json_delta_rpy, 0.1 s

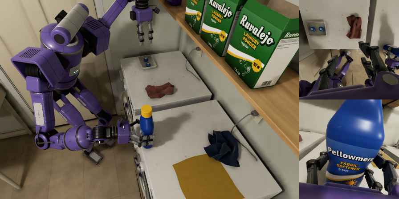R 669 -100 96, 76 64 -14, 64 -77 0, 102. L 424 243 386, 0 0 -100, 84 -54 0, 72. Camera 933 -563 871, -35 60 -72, 87 50 0

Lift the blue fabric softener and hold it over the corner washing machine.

{"right": {"grip": 0.75}}
